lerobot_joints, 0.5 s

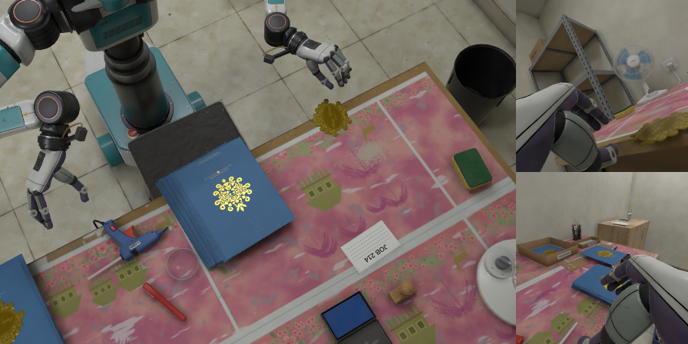R joints 98 67 -66 134 39 -112 130, 558 -316 190, 63 4 -78, 27 -95 17, 78, tips 14 1 122, 21 94 122, 4 94 123, -13 94 119, -28 94 102. L joints -27 58 21 135 -34 -49 101, 502 430 33, 78 18 -59, -50 -38 -78, 29, tips 15 -25 122, 21 -70 123, 4 -70 123, -13 -70 119, -28 -73 108. Torso joints 175. Camera 1123 -155 1365, -34 19 -92, 49 87 0
{"right_j1.pos": 98.4, "right_j2.pos": 66.6, "right_j3.pos": -65.7, "right_j4.pos": 133.8, "right_j5.pos": 39.4, "right_j6.pos": -112.1, "right_j7.pos": 130.2, "right_grip.pos": 84, "right_thumb_x.pos": 14.5, "right_thumb_y.pos": 0.9, "right_thumb_z.pos": 121.9, "right_index_x.pos": 20.7, "right_index_y.pos": 93.9, "right_index_z.pos": 121.8, "right_middle_x.pos": 3.8, "right_middle_y.pos": 93.8, "right_middle_z.pos": 123.0, "right_ring_x.pos": -12.8, "right_ring_y.pos": 94.0, "right_ring_z.pos": 119.4, "right_little_x.pos": -28.4, "right_little_y.pos": 93.8, "right_little_z.pos": 102.4, "left_j1.pos": -27.1, "left_j2.pos": 57.8, "left_j3.pos": 20.9, "left_j4.pos": 134.8, "left_j5.pos": -33.6, "left_j6.pos": -49.5, "left_j7.pos": 101.3, "left_grip.pos": 32, "left_thumb_x.pos": 14.8, "left_thumb_y.pos": -25.2, "left_thumb_z.pos": 122.0, "left_index_x.pos": 21.3, "left_index_y.pos": -69.6, "left_index_z.pos": 123.0, "left_middle_x.pos": 4.1, "left_middle_y.pos": -69.8, "left_middle_z.pos": 122.6, "left_ring_x.pos": -12.6, "left_ring_y.pos": -70.3, "left_ring_z.pos": 119.4, "left_little_x.pos": -28.1, "left_little_y.pos": -72.8, "left_little_z.pos": 107.9, "t1.pos": 174.8}

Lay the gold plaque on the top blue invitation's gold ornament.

{"right_j1.pos": 98.4, "right_j2.pos": 66.6, "right_j3.pos": -65.7, "right_j4.pos": 133.7, "right_j5.pos": 39.3, "right_j6.pos": -112.1, "right_j7.pos": 130.2, "right_grip.pos": 84, "right_thumb_x.pos": 14.5, "right_thumb_y.pos": 0.6, "right_thumb_z.pos": 121.9, "right_index_x.pos": 20.6, "right_index_y.pos": 94.2, "right_index_z.pos": 122.0, "right_middle_x.pos": 3.8, "right_middle_y.pos": 93.8, "right_middle_z.pos": 123.1, "right_ring_x.pos": -12.7, "right_ring_y.pos": 93.9, "right_ring_z.pos": 119.4, "right_little_x.pos": -28.3, "right_little_y.pos": 94.2, "right_little_z.pos": 102.7, "left_j1.pos": -20.2, "left_j2.pos": 43.4, "left_j3.pos": 14.7, "left_j4.pos": 124.0, "left_j5.pos": -76.0, "left_j6.pos": -29.0, "left_j7.pos": 118.1, "left_grip.pos": 32, "left_thumb_x.pos": 14.5, "left_thumb_y.pos": -25.2, "left_thumb_z.pos": 121.9, "left_index_x.pos": 21.2, "left_index_y.pos": -69.7, "left_index_z.pos": 122.9, "left_middle_x.pos": 4.1, "left_middle_y.pos": -69.5, "left_middle_z.pos": 122.5, "left_ring_x.pos": -12.6, "left_ring_y.pos": -70.3, "left_ring_z.pos": 119.5, "left_little_x.pos": -28.0, "left_little_y.pos": -72.8, "left_little_z.pos": 108.2, "t1.pos": 175.1}
